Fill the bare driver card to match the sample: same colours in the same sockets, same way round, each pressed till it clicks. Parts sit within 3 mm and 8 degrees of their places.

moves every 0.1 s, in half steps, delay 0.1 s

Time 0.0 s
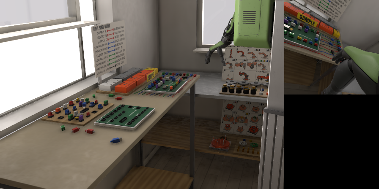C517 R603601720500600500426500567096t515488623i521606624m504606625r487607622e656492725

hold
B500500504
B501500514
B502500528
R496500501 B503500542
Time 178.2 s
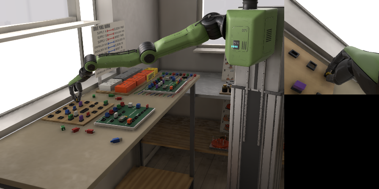C517 R409627653503600508409500542002t515537625i525554626m507555626r490540566e503570648

Rt502517493i497492496m499493496r500500497
Rt502518493i498491496m499492496
Rr500500497
Rr500500497
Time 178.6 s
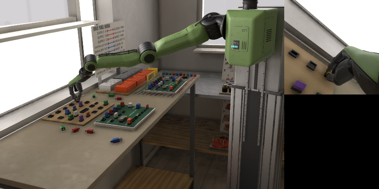C517 R409627653504600508409500542000t515539624i524554625m506555625r490540563e503570648

hold
Rr500500497
hold
Rr500501497
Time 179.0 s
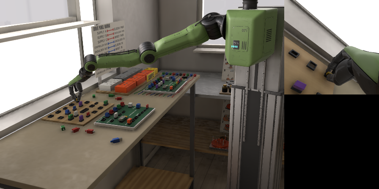C517 R409627653504600508409500542000t515539624i525554625m506555625r490540559e503570648

hold
hold
R502496500r500501499
R502484500e500486500
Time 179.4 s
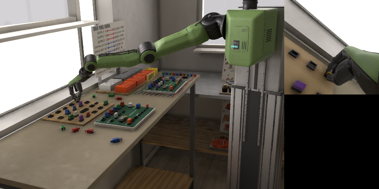C517 R409627653504600508409500542000t515539624i525554625m506555625r490541557e503570648

R500466500e500466500
R500450500e500454500
R502442500e500454502
R502444500e500454502
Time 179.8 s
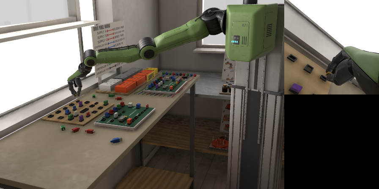C517 R409619653504600508409500542000t515539624i525554625m506555625r490542556e503564648

R500452500e500454500
R502458500e500456500
R502462500e500456498
R502476500e500466498
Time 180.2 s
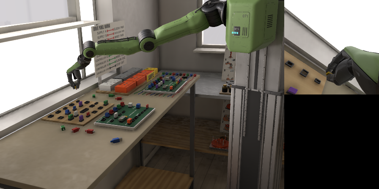C517 R409609653504600508409500542000t515539624i525554625m506555625r490542556e503554648

hold
hold
hold
hold
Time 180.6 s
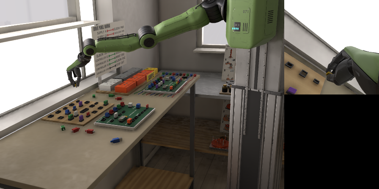C517 R409607653504600508409500542000t515539624i525554625m506555625r490542556e503550648

hold
B501500502
R500498500 B504500508
B508500517
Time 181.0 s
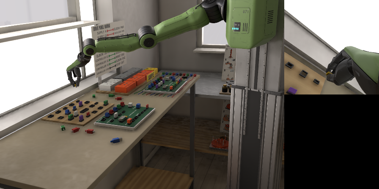C517 R409607652504600508409500542000t515539624i525554625m506555625r490542556e503550648

B512500528
R499500494 B516501538
R501500494 B520501547
B523501553
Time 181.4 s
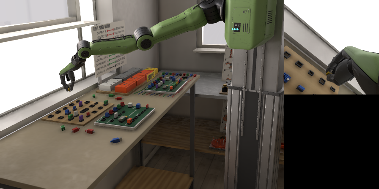C517 R403607629503600508406500533000t515539624i525554625m506555625r490542556e499550635

R501500496 B526501560
B529502568
B532502574
B534503578
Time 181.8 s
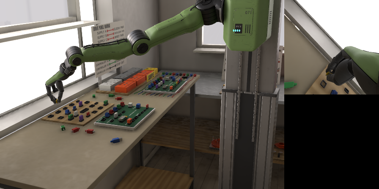C517 R400607581501600508401500516000t515539624i525554625m506555625r490542556e493550606

B536503581
R503498497 B537503584
Ri497490496r500501499 B537503584
B537503585
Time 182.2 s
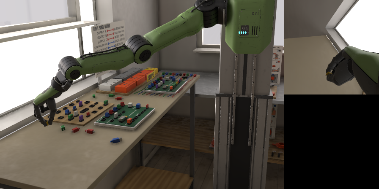C517 R409607517500600508400500492000t515539624i525554625m506555625r490542556e493550564

R502498500 B537503584
B537503582
B535503579
B533503575
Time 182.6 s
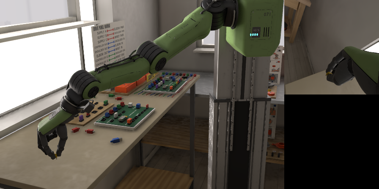C517 R433607455497600508405500469000t515539624i524553625m506555625r490543555e503550521

B531502571
B528502564
R498498502 B525502557
B522502551
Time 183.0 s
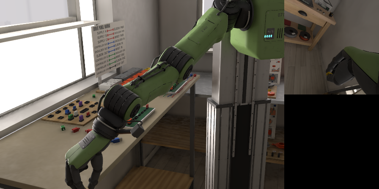C517 R464607411496600508413500450000t515539624i524553625m506555625r490543555e520551488

R498498502 B518501541
R498498502 B514501532
R497498503 B510501523
B507501515
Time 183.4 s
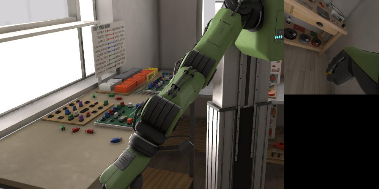C517 R485607388495600507419500441000t515539624i524553625m506555625r490543555e533550470

R495498503
R497500503 B501501497
B500501488
B501501479
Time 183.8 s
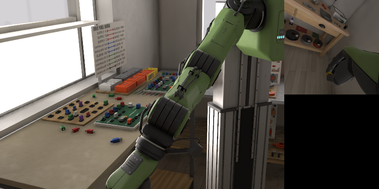C517 R486607386495600507420500440000t515539624i524553625m506555625r490543555e536550466

R498500500 B501501471
R498500500 B502501462
B503501454
R498498502 B504501447
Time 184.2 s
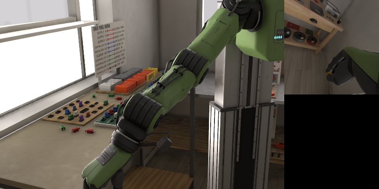C517 R471607398495600507415500448000t515539624i524553625m506555625r490543555e529550472

B504501440
R498500502 B504500434
B505500428
B506500424
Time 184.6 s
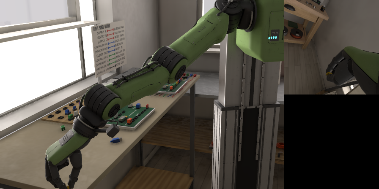C517 R444607424497600508407500463000t515539624i524553625m506555625r490543555e515550486

B506500419
B506500416
R500498502500502500500t503517494i497490496m500491495 B506500413
B506500411
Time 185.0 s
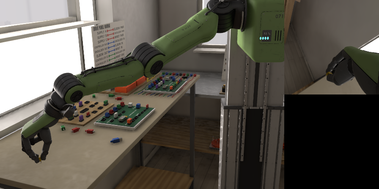C517 R417607463499600509401500485000t515539624i524553625m506555625r490543555e500550507

B506500409
R500500500 B506500411
R500500500m499492496 B506500411
B506500413
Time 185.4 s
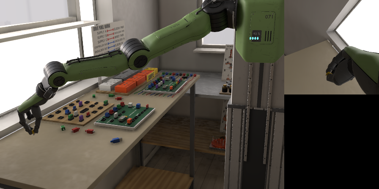C517 R398607513501600508401500511000t515539624i524553625m507554625r490543555e490550535

B507501415
B506501419
B506501421
B505501426
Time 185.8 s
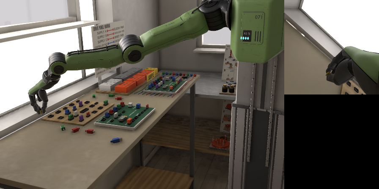C517 R392607563503600508406500534000t515539624i524553625m506554625r490543555e486550562

B505501433
R502498498 B505501439
R501498496 B505501446
B504501453
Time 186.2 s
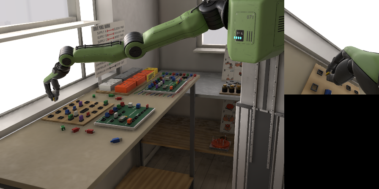C517 R396607601504600507414500551000t515539624i524553625m506554625r490543555e488550585

B503501460
R500500498 B502501469
B502501478
R499498496500498500500 B502501488
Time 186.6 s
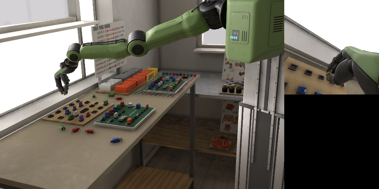C517 R401607623505600507420500560000t515539624i524553625m506554625r490543555e492550598

R499498494
hold
hold
hold
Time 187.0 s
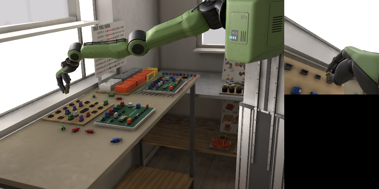C517 R402607625505600507420500560000t515539624i524553625m506554625r490543555e492550600

R507500496502502498500 B500500500
R515502493503502493500
R524504486506502490500
R533502482508504488500
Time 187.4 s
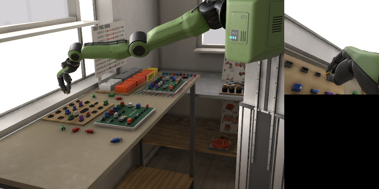C517 R404607625508599508421502561000t515539624i524553625m506554625r490543555e493551600

R546506477510504488500
R554506476512504489500
R561508472515502493500
R565506471515500495500
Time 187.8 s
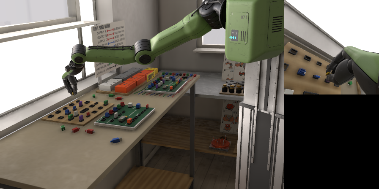C517 R414608620516598515423503563000t515539624i524553625m506554625r490543555e498560603

R569506468514496497500
R573506467513494501500
R576506466511492504500
R581506467510490506500
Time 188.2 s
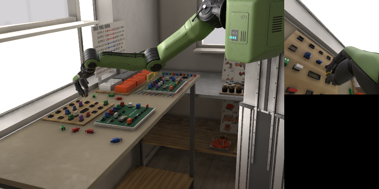C517 R428610614515595526421496561000t515539624i524553625m506554625r490543555e509571611

R584508465508488508500
R590510463504486509500
R597510460502484510500
R603510458498482509500
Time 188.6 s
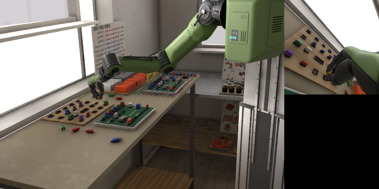C517 R446611607506595532416488553000t515539624i524553625m506554625r490543555e522576622

R607512457494482508500
R608512459491484506500
R608512459486486503500
R604510460484486500500
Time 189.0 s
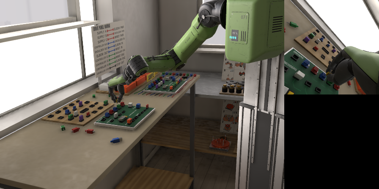C517 R468613599497596527411485543000t515539624i524553625m506554625r490543555e535576634

R598512461483488498500
R585514467483490496500
R560524476484496493500
R536534486487500495500
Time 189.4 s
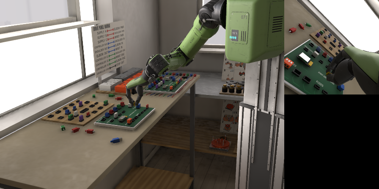C517 R487616592496599516408490537000t515539624i524553625m506554625r490543555e546574641

R517534492491502496500m499493497
R505526495493502497500
R502514498
hold
